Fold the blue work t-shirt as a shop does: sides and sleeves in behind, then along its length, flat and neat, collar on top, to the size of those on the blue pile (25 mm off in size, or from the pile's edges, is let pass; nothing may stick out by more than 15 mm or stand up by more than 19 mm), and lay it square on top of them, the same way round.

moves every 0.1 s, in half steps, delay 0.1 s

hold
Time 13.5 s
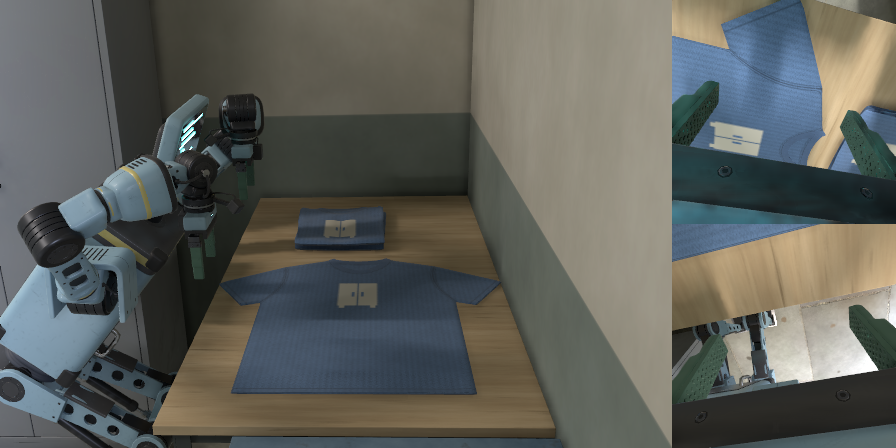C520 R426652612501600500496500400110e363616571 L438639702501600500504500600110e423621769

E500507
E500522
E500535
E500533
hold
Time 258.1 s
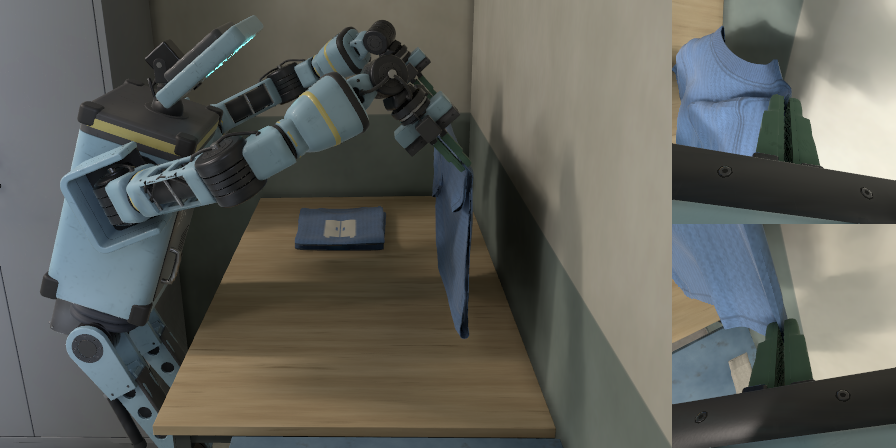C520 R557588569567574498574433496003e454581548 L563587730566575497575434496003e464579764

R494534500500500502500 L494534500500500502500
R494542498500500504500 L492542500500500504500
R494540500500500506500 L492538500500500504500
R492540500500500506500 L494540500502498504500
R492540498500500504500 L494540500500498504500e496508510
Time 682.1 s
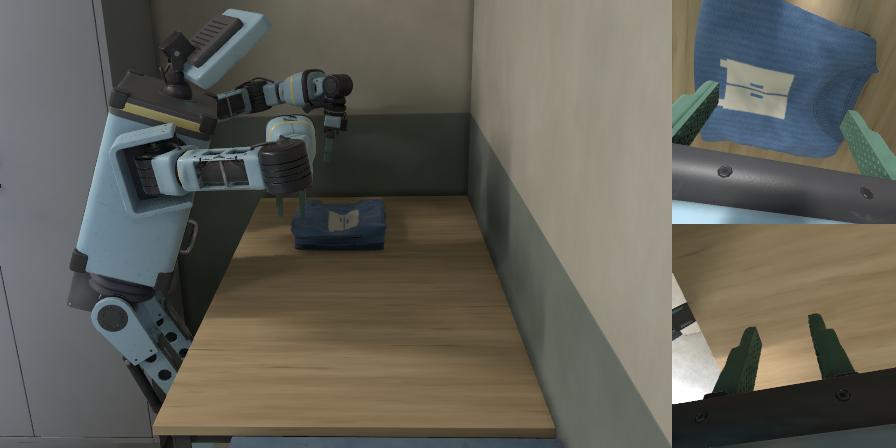C520 R468650687500600509600500495044e472595604 L489641797482598500503500600110e432601835

hold
L522526510500500496487
L541552520500500489473
L550564524501500487500
L550562524501500487478
L549562523501500487500
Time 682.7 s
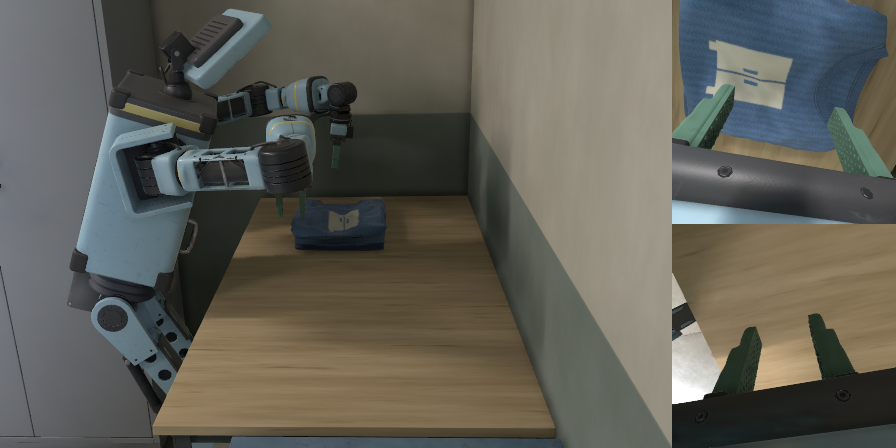C520 R468650687500600509600500495044e472595604 L496649800488599500503500600083e434604834

L547560523499500487487
L548560525499500487500
L548560525501498487487
L547560523501498487500e512520488
L547560523499500487487e513520486
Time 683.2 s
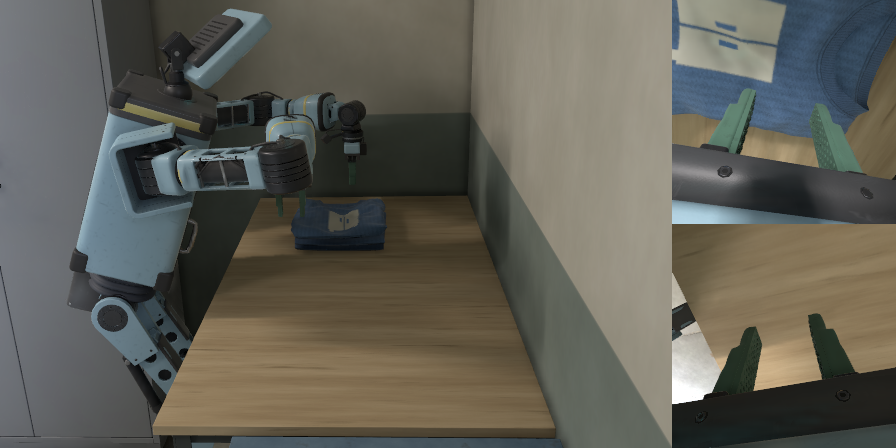C520 R468650687500600509600500495044e472595604 L510666807499600500503500600043e437612831

L548560525499500487500e516524483
L545558522500500489500
L527548512501500494500
L509532504
L499528502501500498500
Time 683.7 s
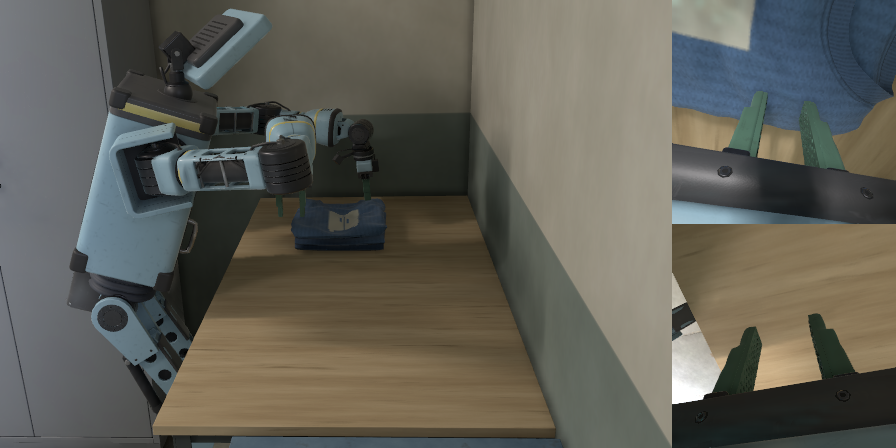C520 R468650687500600509600500495044e472595604 L521681812508600500503500600030e441618826

L498532499
L498532499
L500528500
L500516500
hold
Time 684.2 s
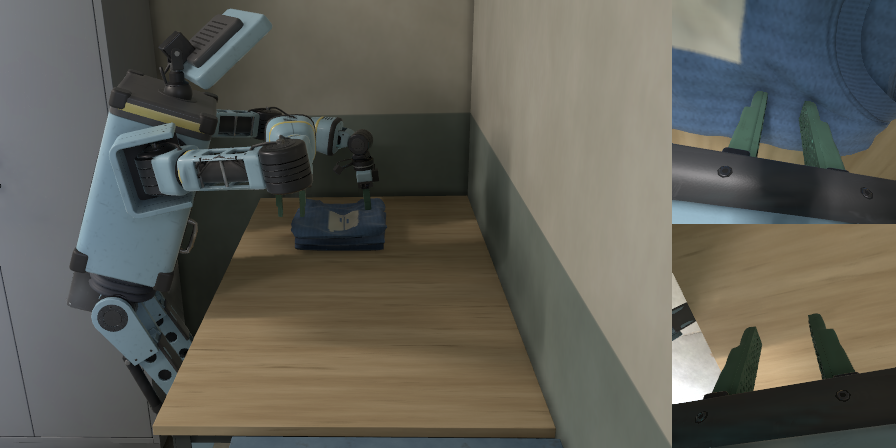C520 R468650687500600509600500495044e472595604 L521689812509600500503500600030e441622825

hold
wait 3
L500504500
L500510500
L500514500
L500516500
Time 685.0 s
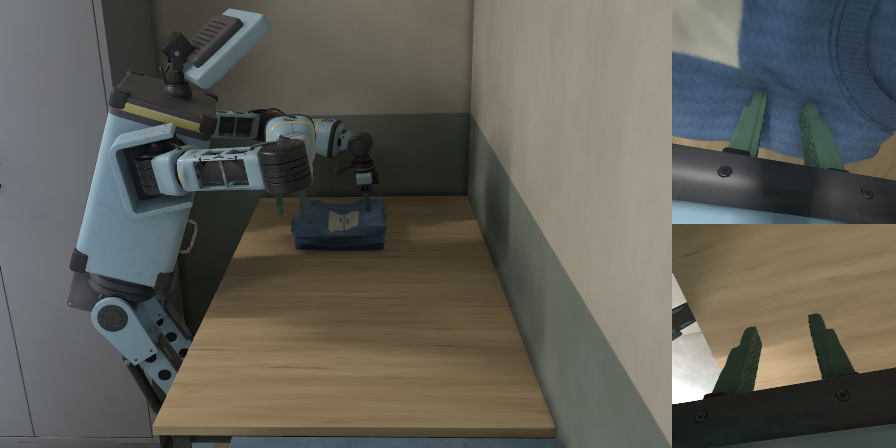C520 R468650687500600509600500495044e472595604 L521691812509600500503500600030e441622825

L498516499
L498516499
hold
L498518499
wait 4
L500492500
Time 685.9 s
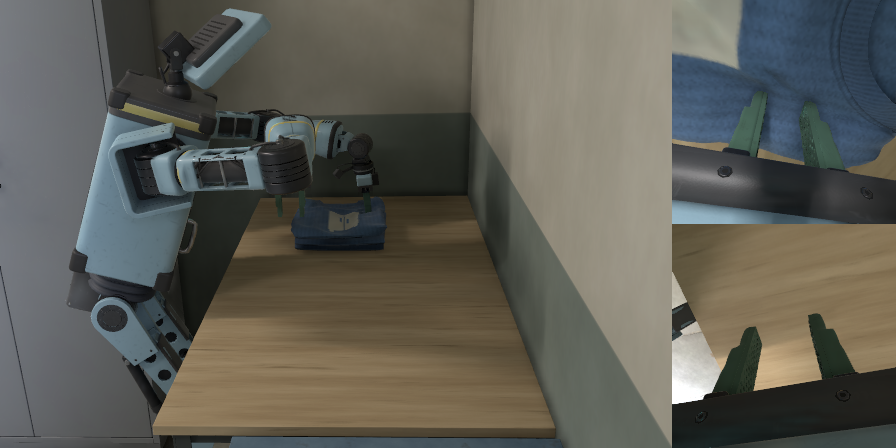C520 R468650687500600509600500495044e472595604 L521691812509600500503500600030e441623825

L500480500
L500468500
L500456496500500500515
L507464475
L512486453500500500522
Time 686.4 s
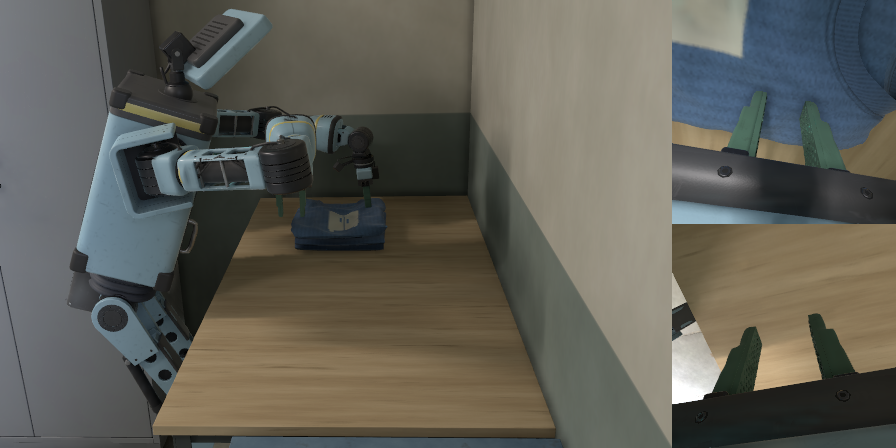C520 R468650687500600509600500495044e472595604 L521685812509600500503500600039e440620826

L515496441
L516496439499500502517
L516496439e526494470
L515498445
L508510466500502500500
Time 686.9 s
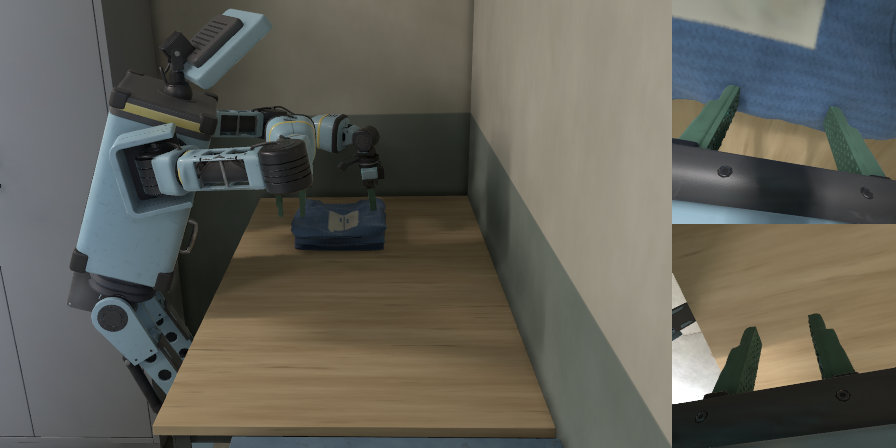C520 R468650687500600509600500495044e472595604 L525682797508600500503500600076e446619820

L502522490
L497532501
L497534501
L498532499
L498528499
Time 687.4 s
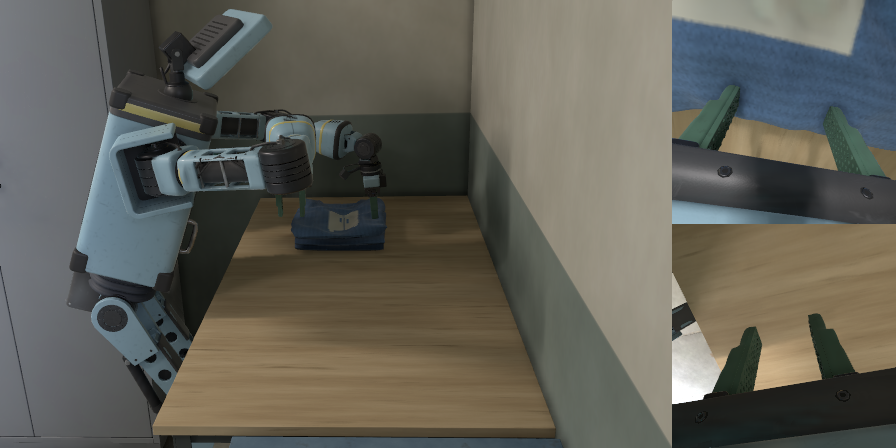C520 R468650687500600509600500495044e472595604 L525688793508600500504500600076e448622817

L497518501
hold
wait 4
L499510502
L499512502
L497514501
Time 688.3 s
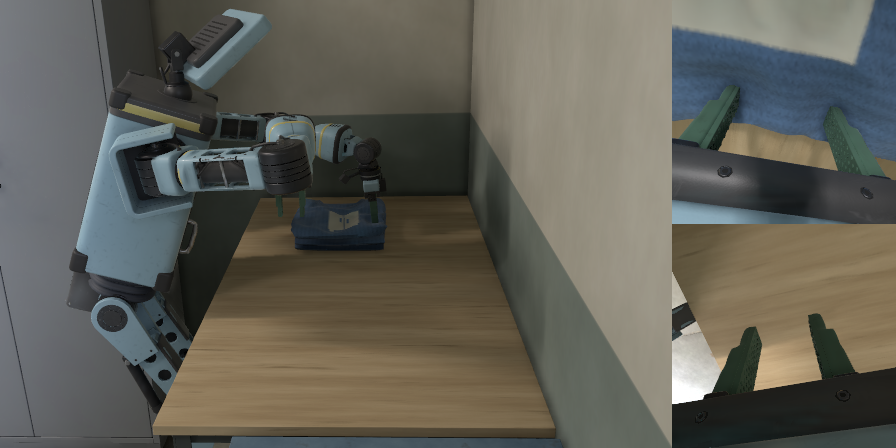C520 R468650687500600509600500495044e472595604 L525691793508600499504500600076e448624816

L497516501
hold
hold
L497516501
L497518501
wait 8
L499492502
L499480502
L499468502
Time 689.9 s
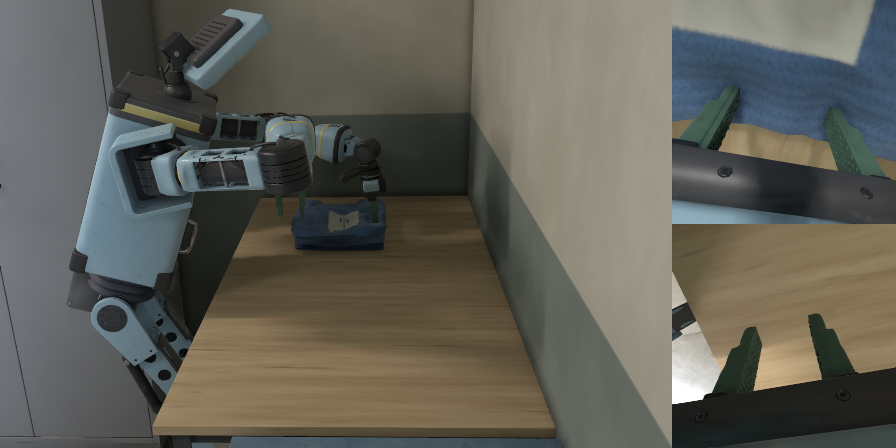C520 R468650687500600509600500495044e472595604 L525690793508600499504500600076e448624816

L495460496500500500490
L480468476501498503490
L463484455502498505490
L454492445501500507464
L455496448499500506500
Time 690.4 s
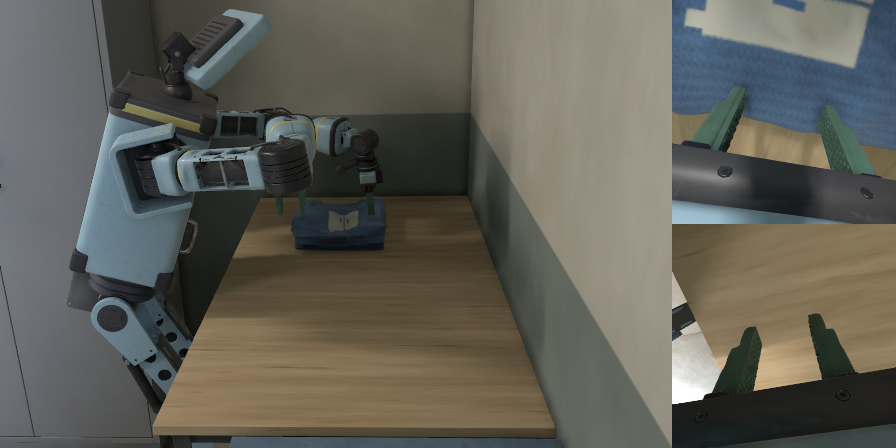C520 R468650687500600509600500495044e472595604 L521683788506600501503499600066e447621819

L471508467
L490522489e502504496
L501532498e503506493
L501534498
L498536499
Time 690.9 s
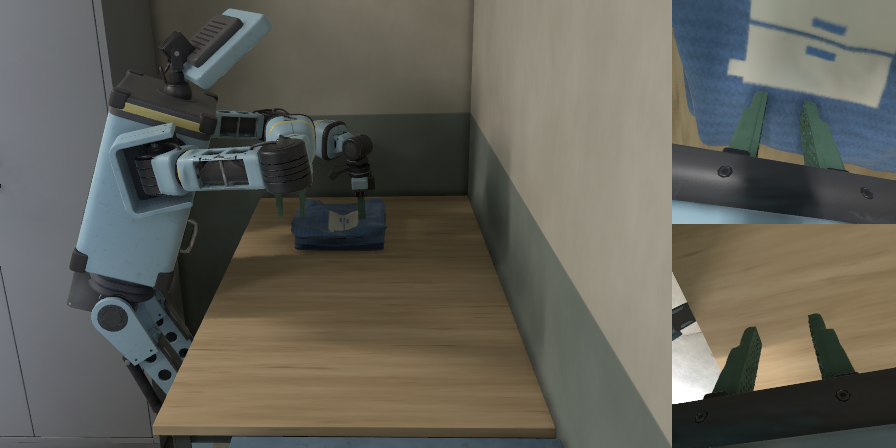C520 R468650687500600509600500495044e472595604 L515686781504600501503499600030e446621819

L499528502
L499516502
L500508500
hold
hold
hold
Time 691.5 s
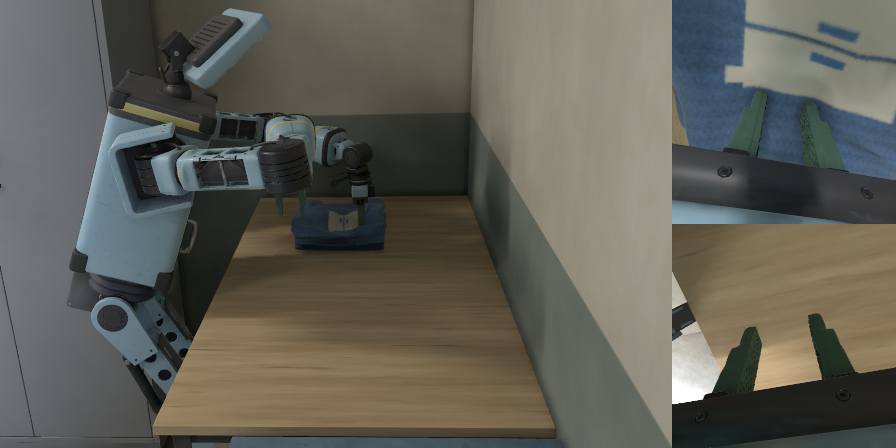C520 R468650687500600509600500495044e472595604 L515691781504600501503499600030e446624818

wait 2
L499510502
L499512502
L499514502
hold
L499514502
L499516502501500503500
hold
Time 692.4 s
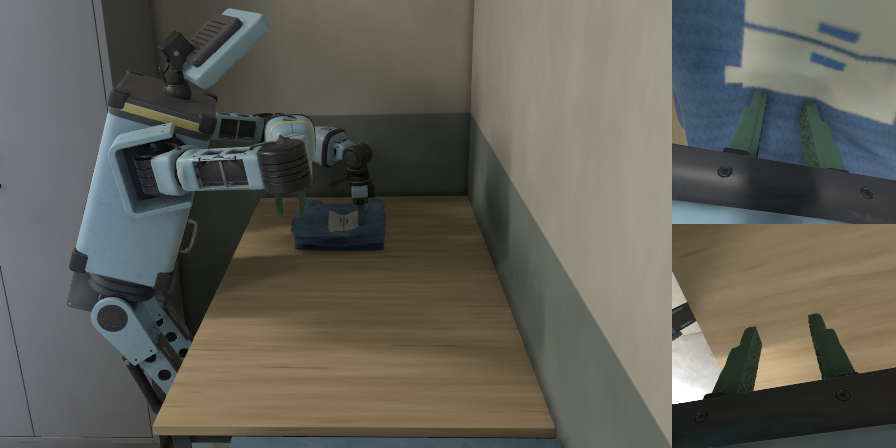C520 R468650687500600509600500495044e472595604 L515691781504600501503499600030e446624818

L499516502
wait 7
L502492501
L499478502
L499462502
L497446503500500500511
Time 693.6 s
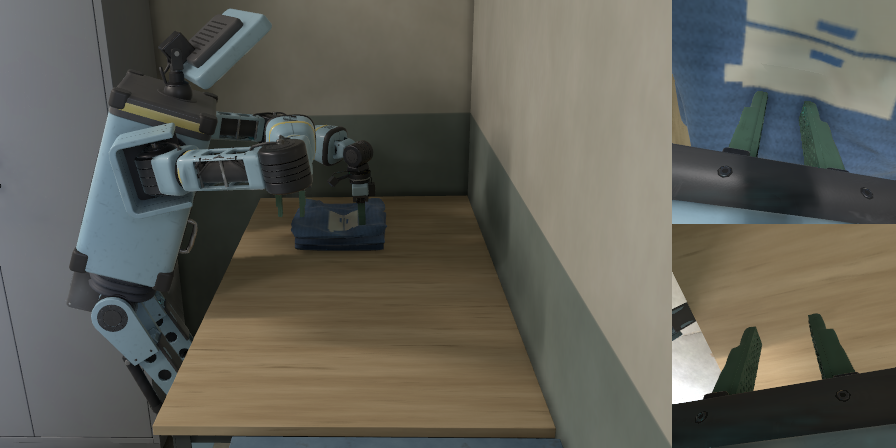C520 R468650687500600509600500495044e472595604 L515689781503600501503499600030e446624818

L476438509499500502500
L453440517499500506513
L445440522500500509500
L443442521500500509511e471468537
L443442521499500508500e466468538
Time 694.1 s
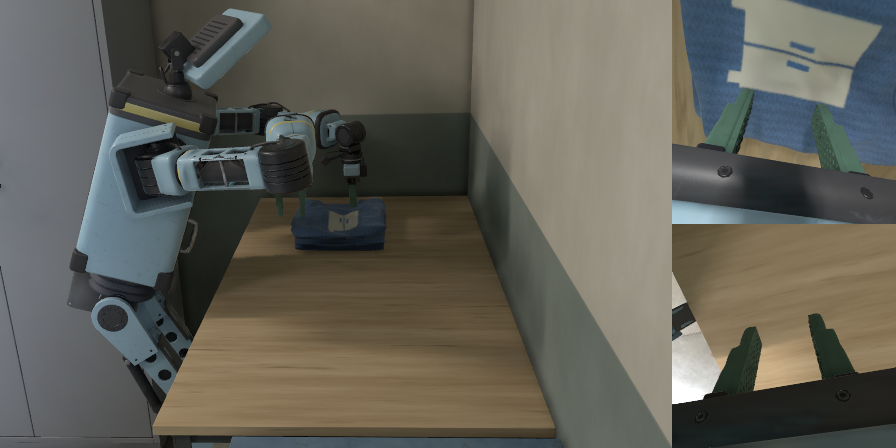C520 R468650687500600509600500495044e472595604 L506673784500600501503499600053e441617826

L442442523499500508511e465472535
L442440523500500511500
L442442523500500511512
L443440521500500509500
L443440521500500509511
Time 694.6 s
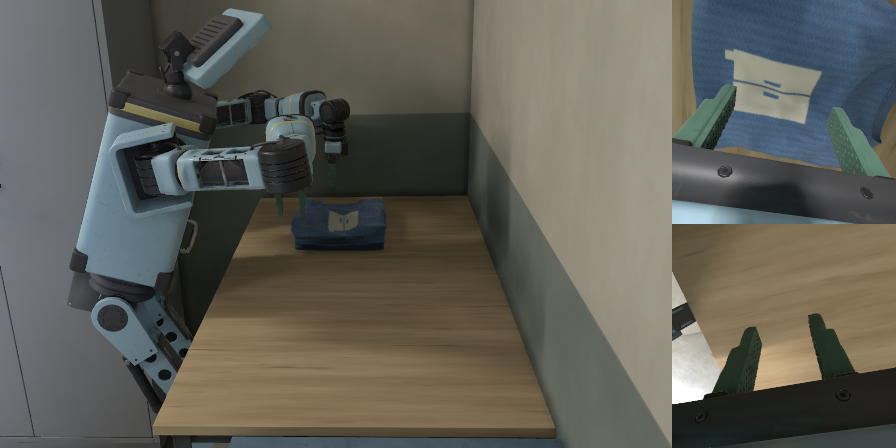C520 R468650687500600509600500495044e472595604 L491657790492600501503500600087e432609835

L442440523499500508500
L442442523499500508511
L443442521500500509500e465470520
L447446521500500509500e467460516
L467466512499500506500e478472510
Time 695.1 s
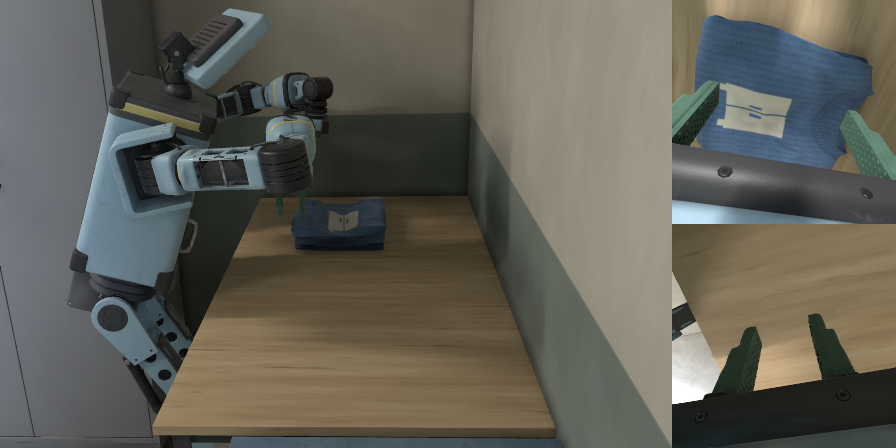C520 R468650687500600509600500495044e472595604 L475641796485599501503500600110e422603841

hold
hold
L502500501
L500504504500500500485
L501528518501500498500
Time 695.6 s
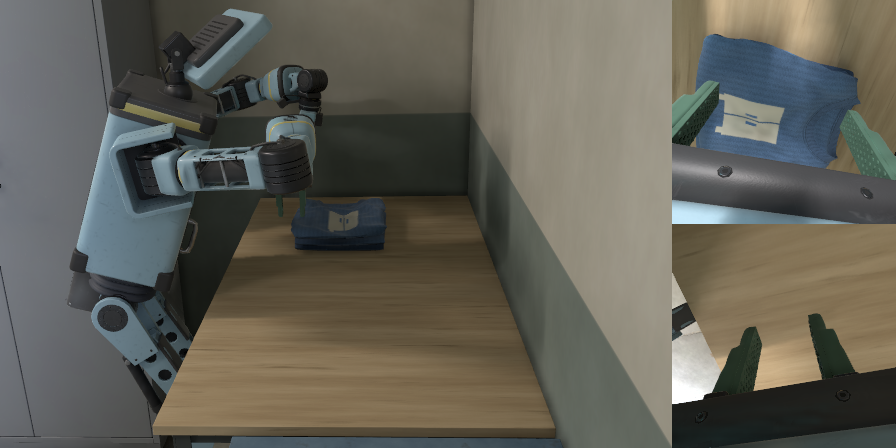C520 R468650687500600509600500495044e472595604 L471637798482598500503500600110e419599843

L501554533501500494469
L499566543501500492500
L500566546500500491482
L501564542500500491500
L499564541501500492483
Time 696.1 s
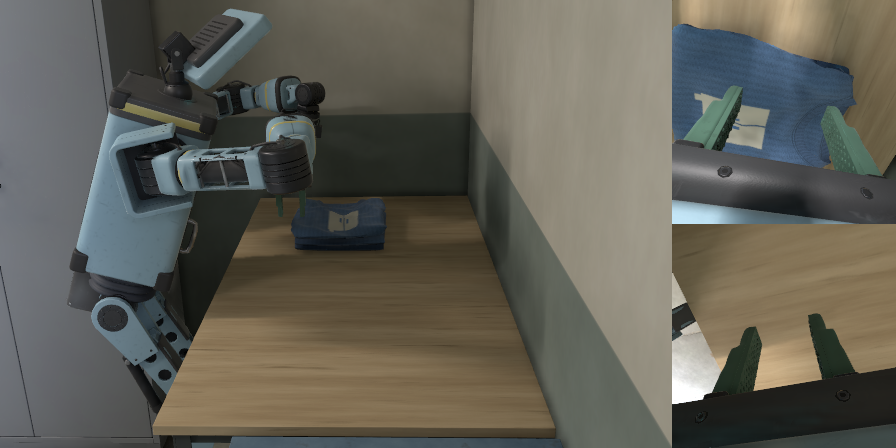C520 R468650687500600509600500495044e472595604 L471650806488599500503500600065e412605847

L499566541501500492500
L500566544501500494482
L500564544499500493500
L499564543500500491482e471508507
L499566543501500492500e473506506
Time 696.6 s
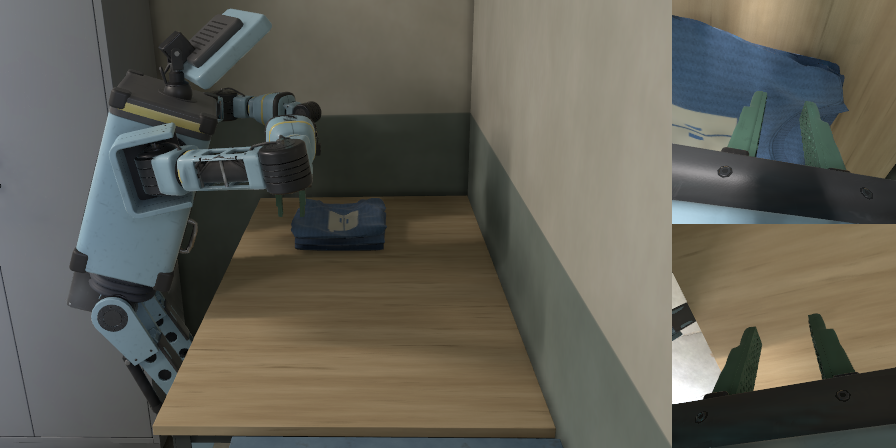C520 R468650687500600509600500495044e472595604 L471668818494600500503500600031e403610849

L500562539501500492500
L500550524
L500536509
L500530500
L496532498
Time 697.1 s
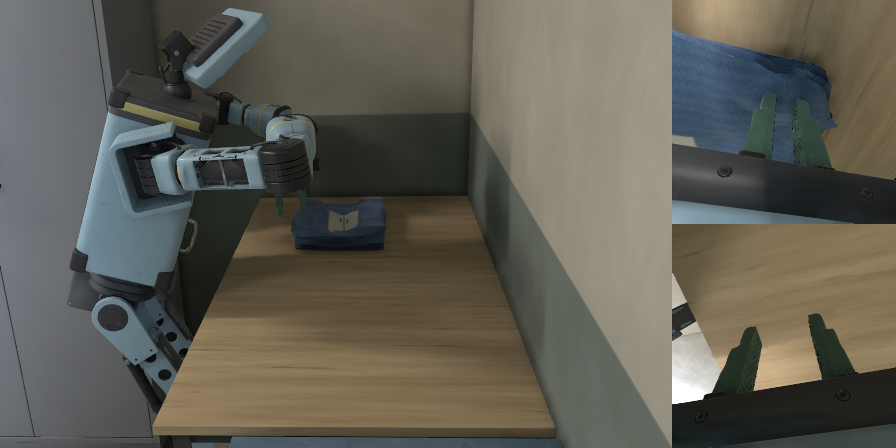C520 R468650687500600509600500495044e472595604 L471682826499600500503500600016e399612850

L496530500
L496526500
L498516499
hold
hold
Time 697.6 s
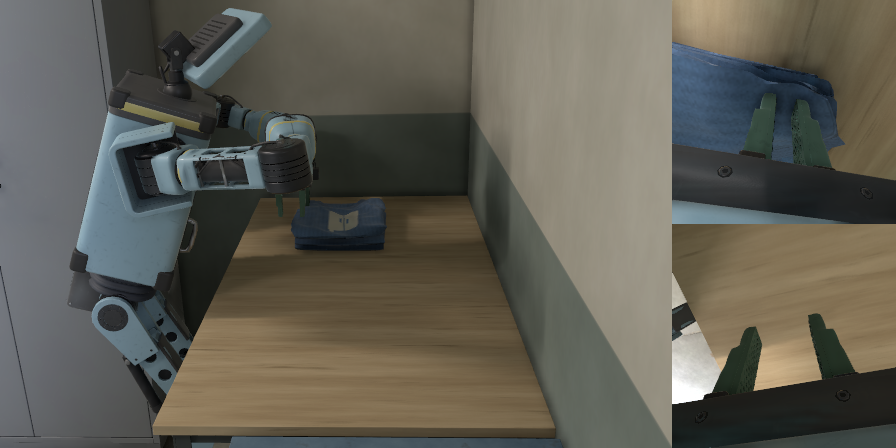C520 R468650687500600509600500495044e472595604 L470689825499600500503500600016e400614850

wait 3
L498502499
L498508499
L500514500
L500516500
L499516502
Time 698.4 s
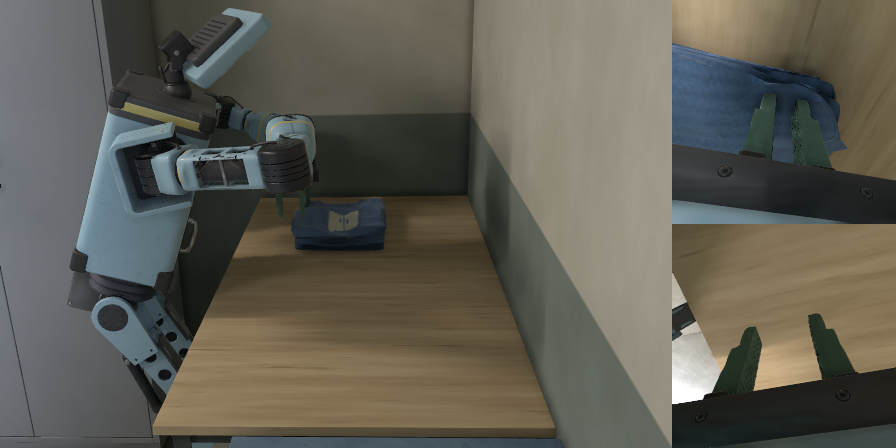C520 R468650687500600509600500495044e472595604 L470691825499600500503500600016e400615850

L499514502
hold
L500512500
hold
L499514502
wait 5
L500490500
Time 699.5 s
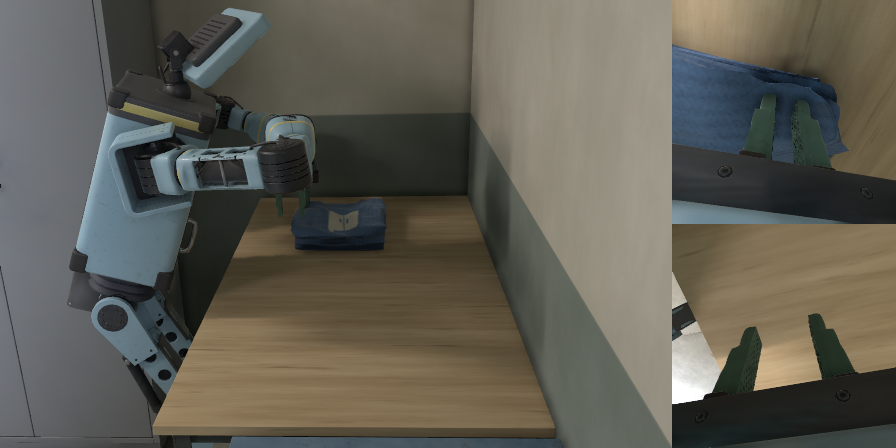C520 R468650687500600509600500495044e472595604 L470692825500600500503500600016e400615850

L500476500
L500462500
L500452496500500500504
L497466472
L495486447500502500504
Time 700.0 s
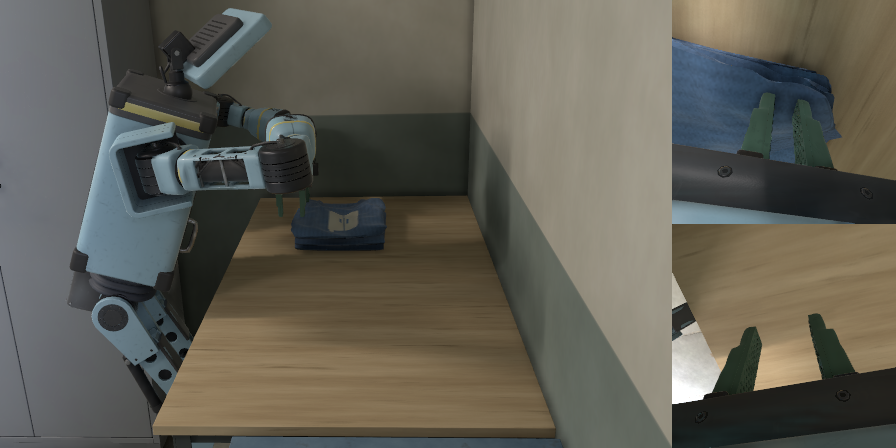C520 R468650687500600509600500495044e472595604 L470684825499600500503500600020e398613850

L492498433
L493498431500500500504
L493498431
L492498433500500500504
L492498433e530500491
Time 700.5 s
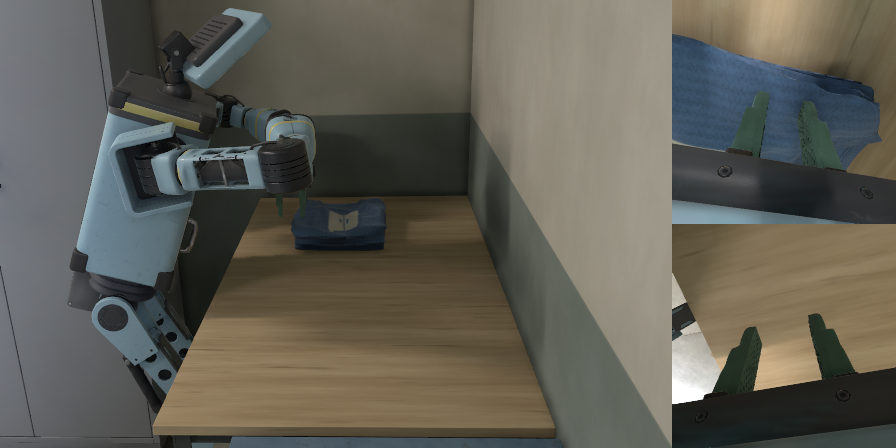C520 R468650687500600509600500495044e472595604 L468682809500600501504500600028e403615849

L492498433498500499504
L492496433
L492500438
L495510461
L497524486
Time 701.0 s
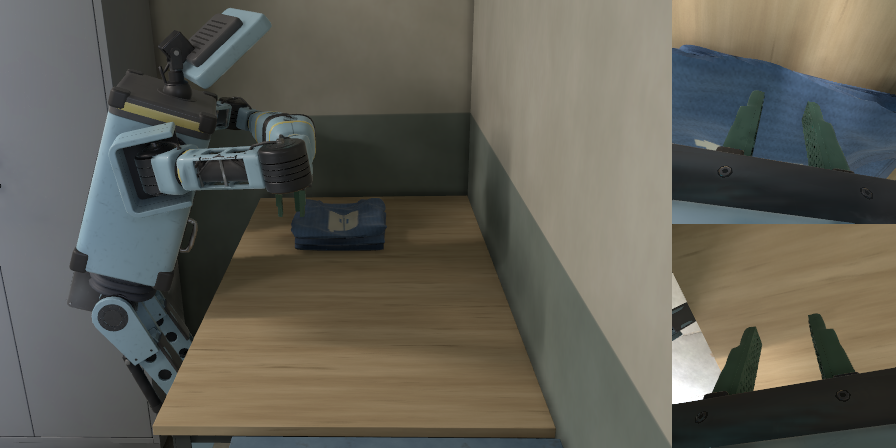C520 R468650687500600509600500495044e472595604 L466682791500600501504499600036e412616846

L501532498
L504532502
L506532501
L506528501
L503516499
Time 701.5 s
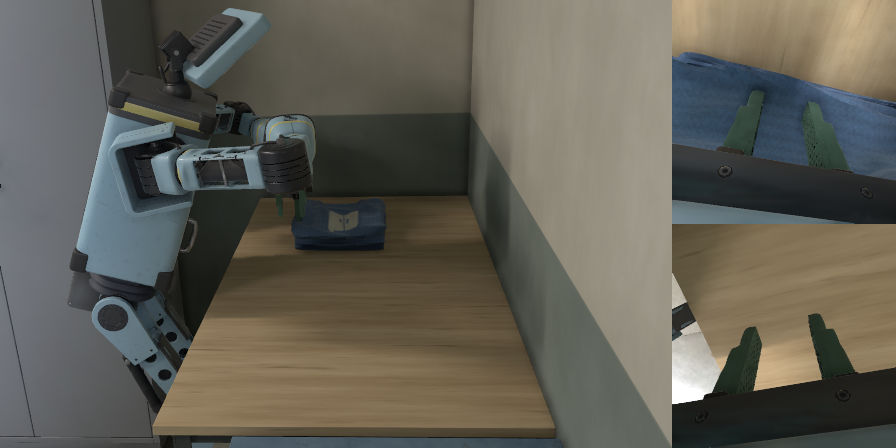C520 R468650687500600509600500495044e472595604 L466689789500600500504500600036e414619844

hold
hold
hold
L502504501
L502506501
L500508500
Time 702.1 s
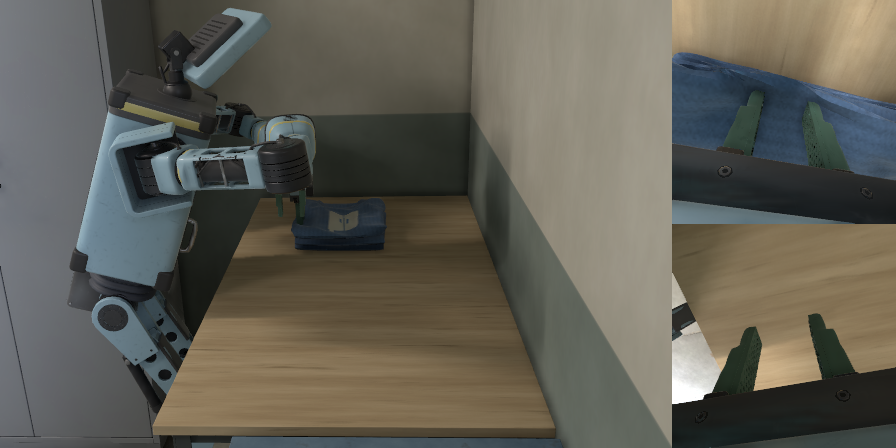C520 R468650687500600509600500495044e472595604 L467691789500600500504500600036e414620844

L500508500
L502508501
L502508501
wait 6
L504506500
L506506501
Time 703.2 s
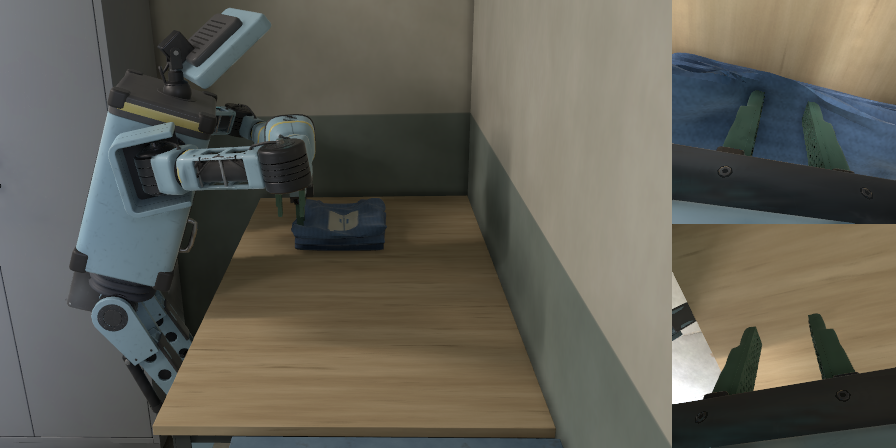C520 R468650687500600509600500495044e472595604 L467692789500600500504500600036e414621844

L506506501
L506506501
hold
hold
hold
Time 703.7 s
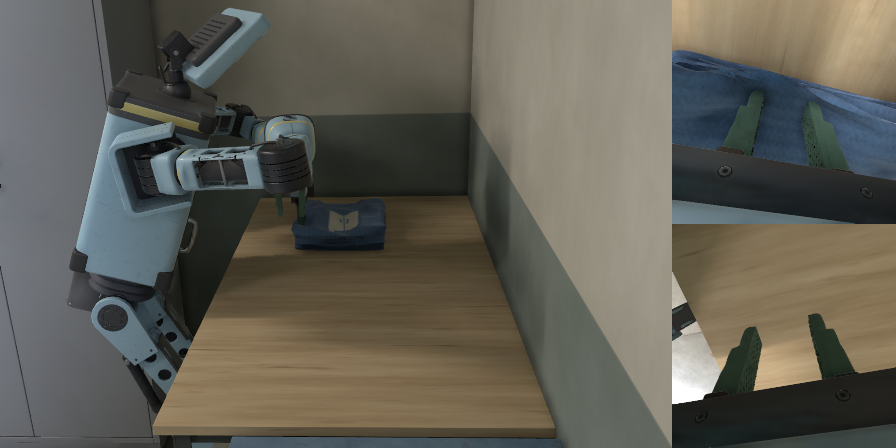C520 R468650687500600509600500495044e472595604 L467692789500600500504500600036e415621844

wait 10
L504490502
L504470502
L503454499
L503448497500500500496
L528464491
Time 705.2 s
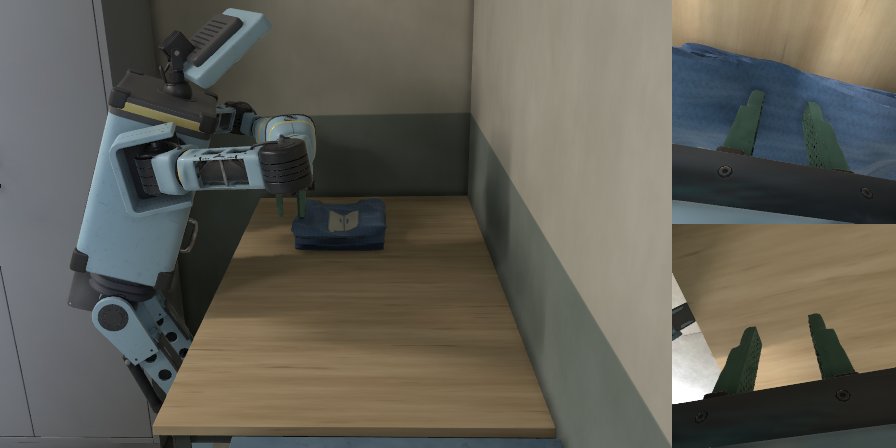C520 R468650687500600509600500495044e472595604 L468685789500600500504500600036e415619844

L556486483499500497493
L569498478
L569500478
L568500480500500496492e551500468
L568500480500500496493
